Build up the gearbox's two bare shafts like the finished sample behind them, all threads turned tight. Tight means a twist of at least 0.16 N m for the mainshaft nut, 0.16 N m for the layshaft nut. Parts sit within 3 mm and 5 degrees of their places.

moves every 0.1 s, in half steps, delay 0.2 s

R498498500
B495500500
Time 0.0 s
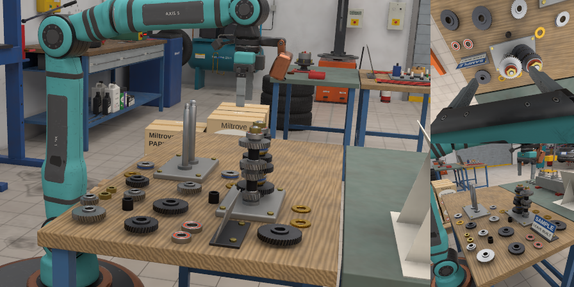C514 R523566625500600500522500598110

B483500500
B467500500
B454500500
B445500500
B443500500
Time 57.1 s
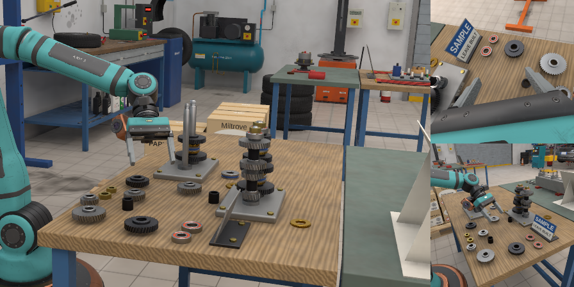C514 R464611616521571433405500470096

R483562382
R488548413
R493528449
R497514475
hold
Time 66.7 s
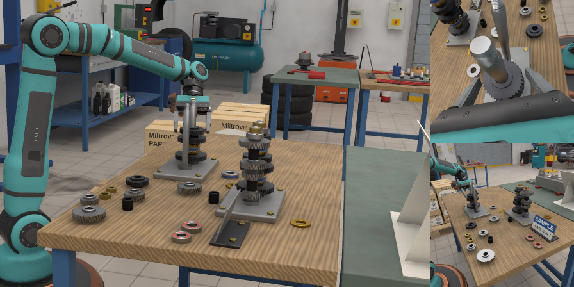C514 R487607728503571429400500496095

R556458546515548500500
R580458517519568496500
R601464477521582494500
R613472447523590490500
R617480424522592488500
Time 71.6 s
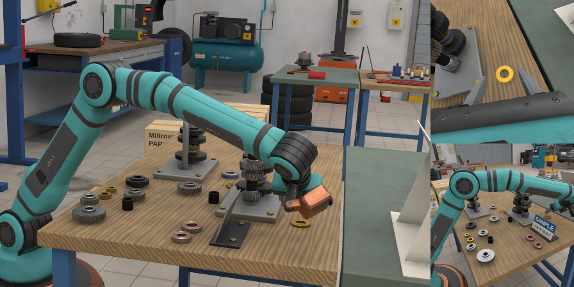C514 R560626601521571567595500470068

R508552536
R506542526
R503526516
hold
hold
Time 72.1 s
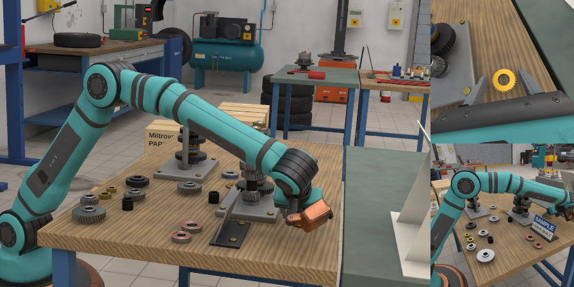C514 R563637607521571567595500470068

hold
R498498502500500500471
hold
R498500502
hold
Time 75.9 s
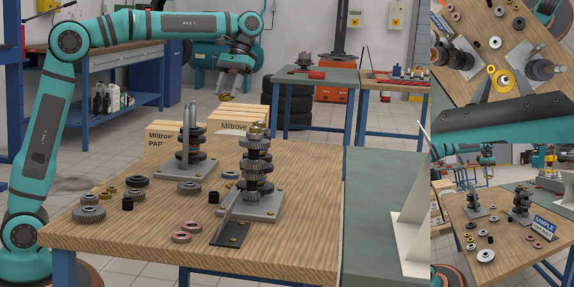C514 R509573705476589460415501553050

R401520592462424509500
R418522575466442506500
R440520554473458502500
R465512531484478501500
hold
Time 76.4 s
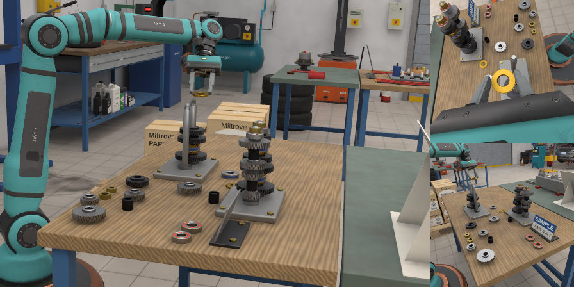C514 R490576723498574433400501503050

R492500506498496501500
hold
R496498499
hold
hold
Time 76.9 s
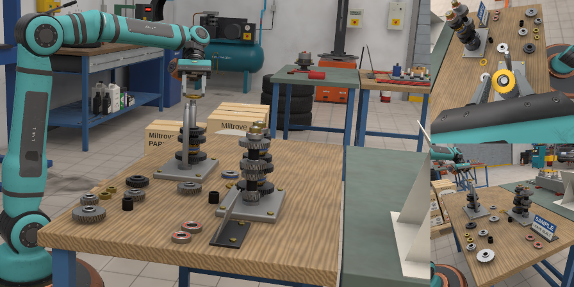C514 R487577726503571429400500496050

hold
hold
R497498495
R495498494
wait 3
R499508498
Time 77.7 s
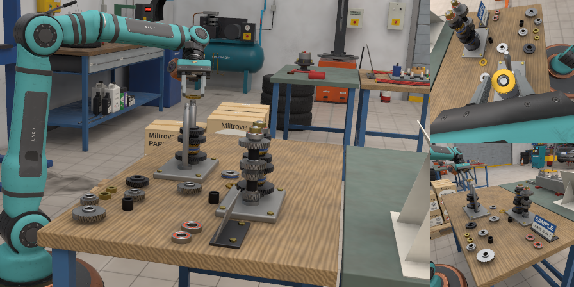C514 R487577725503571429400500496050

R499518498
R499528498
R499534498
R499538498
R498542499
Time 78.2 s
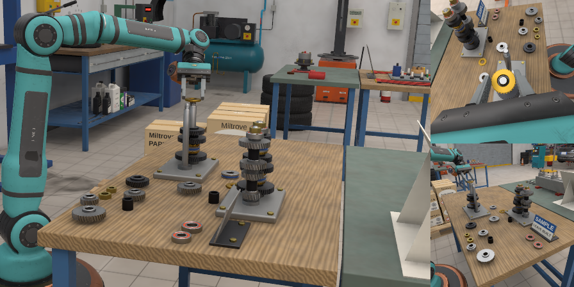C514 R487581725503571429400500496050

R498556499
R498568499
R498574499
R496570499
R496556499
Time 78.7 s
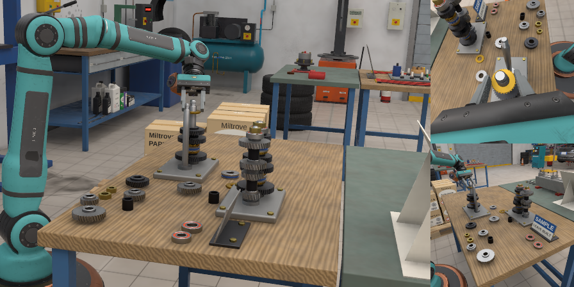C514 R487593725503571429400500496050

R496538499
R498520499
R498508499501500498518
R498504499
hold
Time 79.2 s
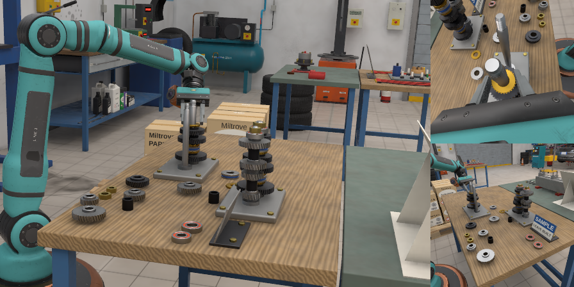C514 R487601725503571429400500496054

R499500498500500500500
hold
hold
hold
R496498513
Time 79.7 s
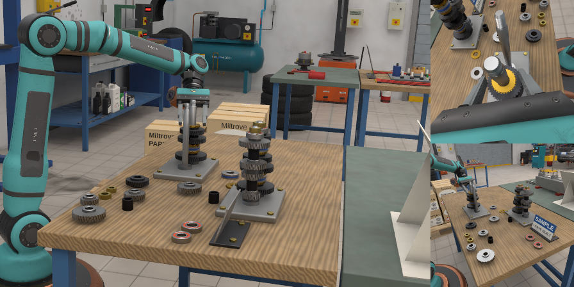C514 R487602725503571429400500496068

R498498535500502500500
R506502566500508500500
R518510587500518500500
R539522584500534500500
R558532562500548500507
R583544525502564500500
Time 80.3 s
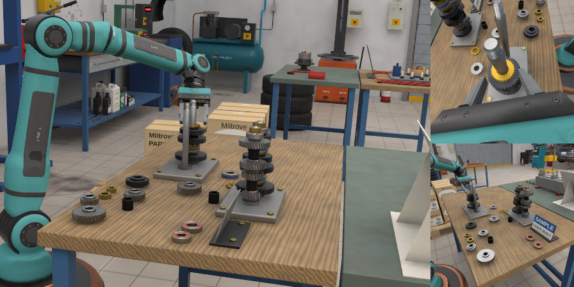C514 R489603735499571429400500501068

R600552494504576499500
R602556461508572496500
R593554437514562493500
R579550410515548492500
R568548391516536490500
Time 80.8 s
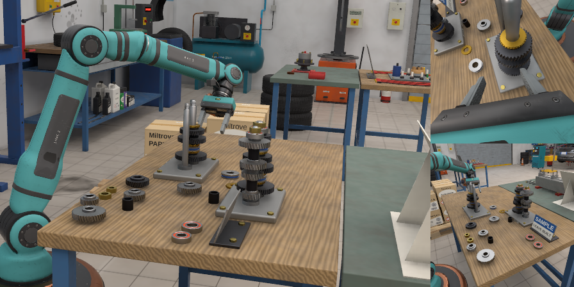C514 R504611739472572436408500540075

R564550382515530489500
R558548384513524489500
R546538404509520490500
R533528429506514493500
R518514459
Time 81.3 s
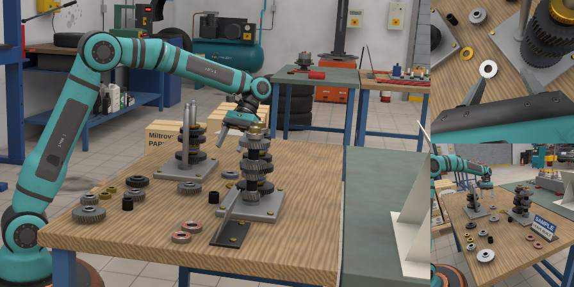C514 R518621720461580453423499563075

R508506479
hold
hold
hold
hold
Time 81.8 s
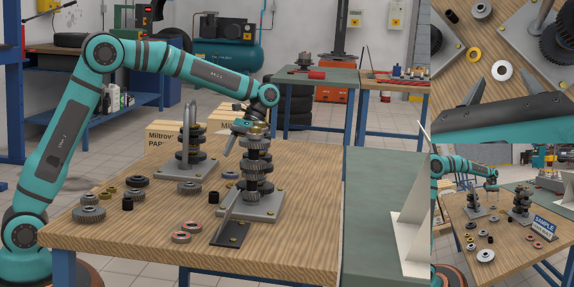C514 R523625710461582458427500568075

R493514490
R485532483
R475548472
R472554469
R474550473
R480540481
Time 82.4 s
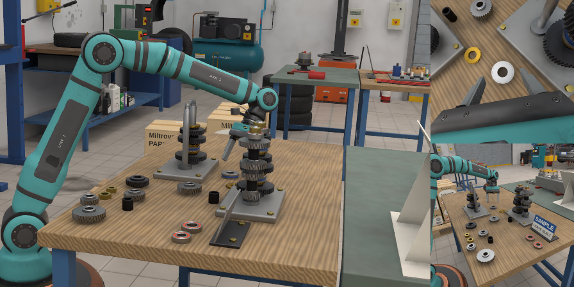C514 R522629708461582458427500568075

R488526488
hold
hold
hold
R499498498502500499471
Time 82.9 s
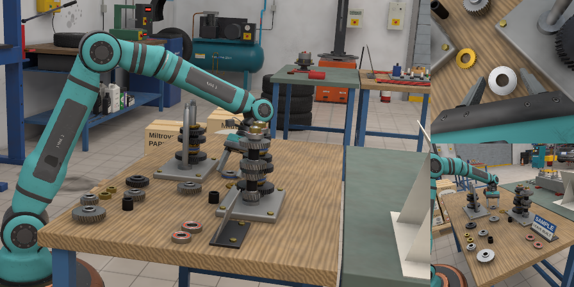C514 R518637705461582458427500568075

hold
R497500499
hold
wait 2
R497480499
R496456500
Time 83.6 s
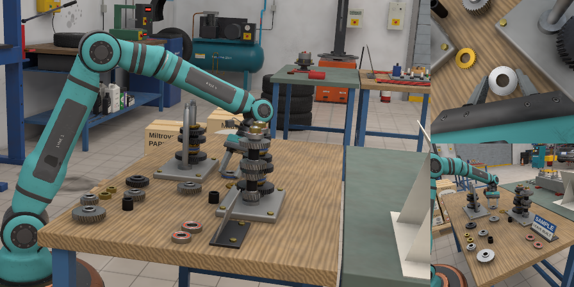C514 R518638705461582458427500568058

R492412502501496497500
R487372504503490496500
R478344510506480495500
R468332517510470493500
R453334524513458490500
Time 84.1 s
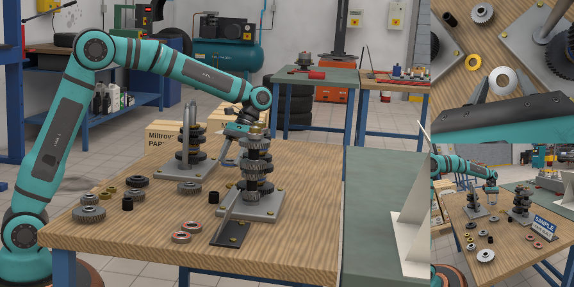C514 R517621705464583458424500565058

R441338530519448489500
R429344537523440487500
R425352543526436489500
R425370542523442492500
R430392544516454495500
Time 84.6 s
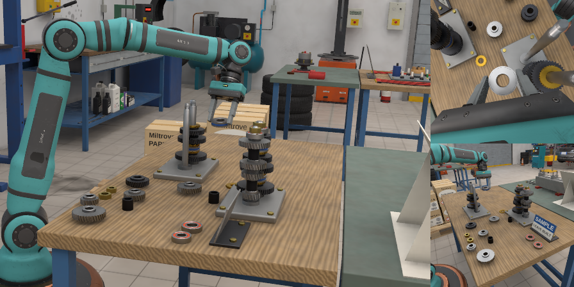C514 R506591712485591460406500535058

R428428548494472501500
R421460555472486505500
R425486551460494507500
R437498541461496506500
R459500526472498504500
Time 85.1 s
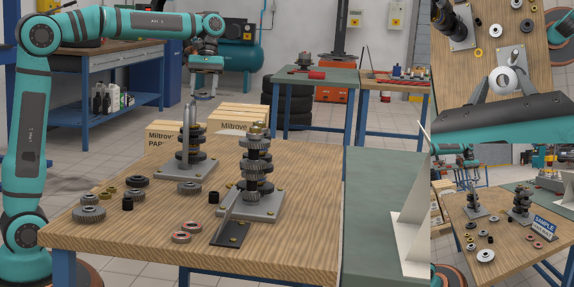C514 R492577722494588454401500514058

hold
R489498504
hold
hold
hold
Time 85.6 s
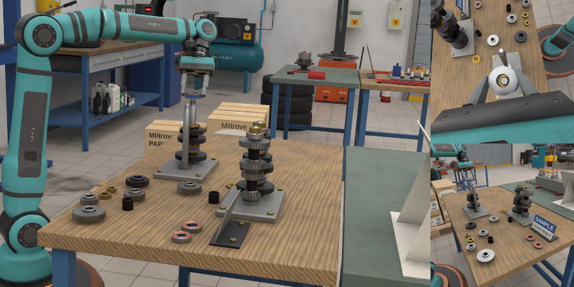C514 R487578725492582443401500513058

hold
R498506500
R498518500
R498528500
R498532500
R498534498
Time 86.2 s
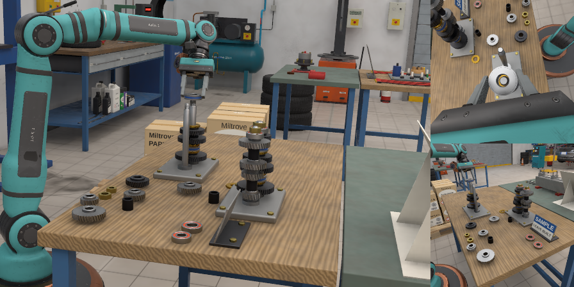C514 R487580725492582443401500513058

R498538498
R498550498
R498562500
R498566500
R498564500
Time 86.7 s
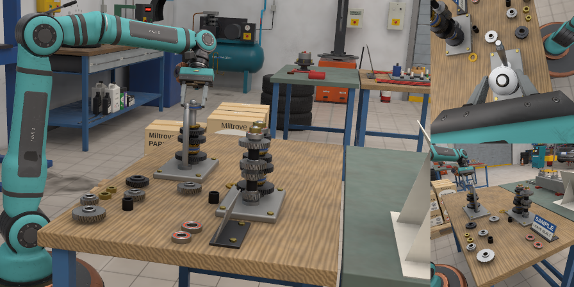C514 R487589725492582443401500513058

R498550500
R498536500
R498518500
R498510500500500500517
hold
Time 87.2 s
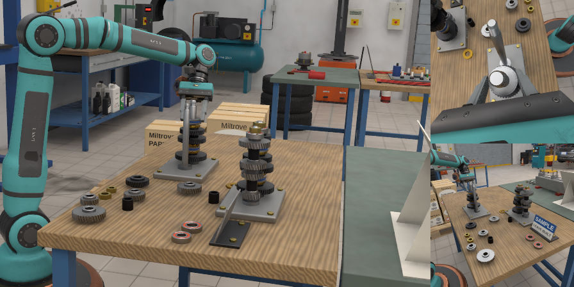C514 R487599725492582443401500513058

hold
hold
R496498497
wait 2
R502498514
R507498534
R522500564500502500500
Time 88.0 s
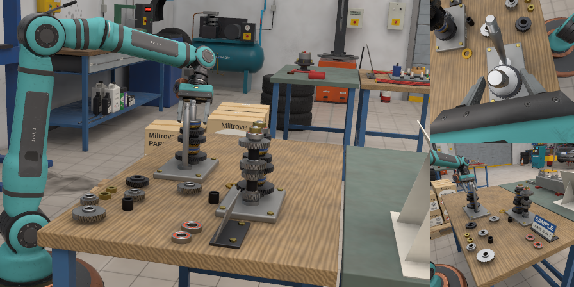C514 R487600725492582443401500513075

R539502581500506500500
R565506571500510500500
R589510542500514500500
R609514497500516498500
R620520458500518498493
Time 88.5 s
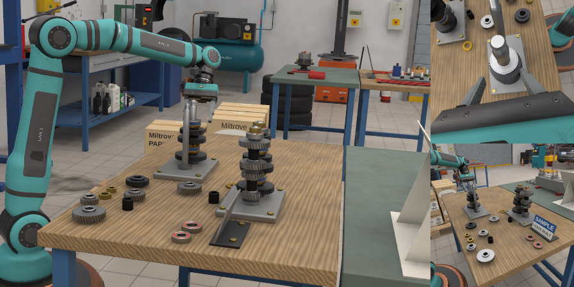C514 R492601736491582443401500516075

R614532420500516498500
R600544393500514500500
R572556373
R548562359
R527566352500502498500
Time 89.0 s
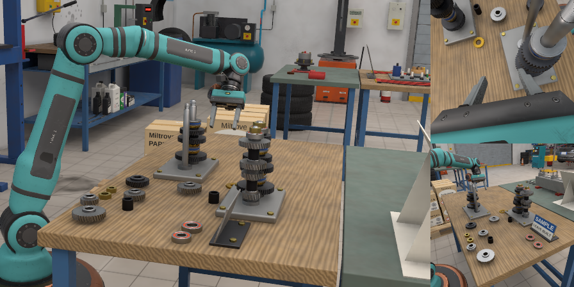C514 R516607727484582445404500527068

R520564348500502498500
R516562352
R514556358500502500500
R510542384
R505530414
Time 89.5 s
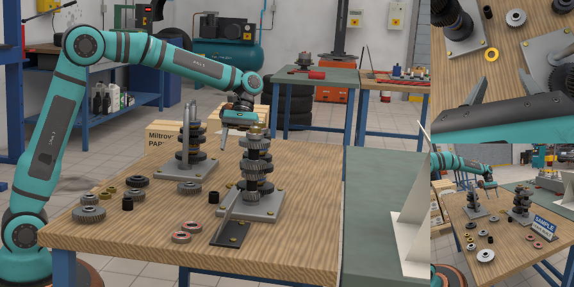C514 R522620698483582446405500530068

R501516450
R500506474
hold
hold
hold
